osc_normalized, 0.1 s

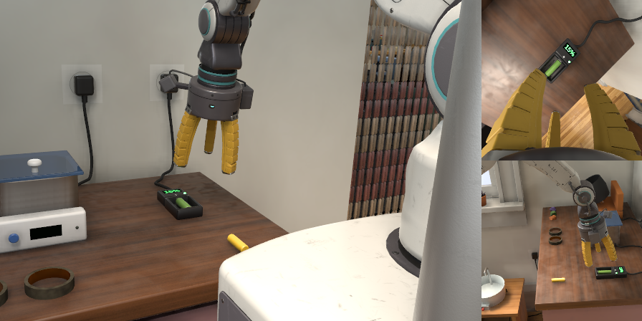R 610 -1 99, 22 0 -98, 85 -50 19, 71. Camera -188 372 352, 84 -47 -27, -47 -88 5

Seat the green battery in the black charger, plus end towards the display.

[-0.049, -0.001, 0.076, -0.009, -0.119, 0.000, -0.99]
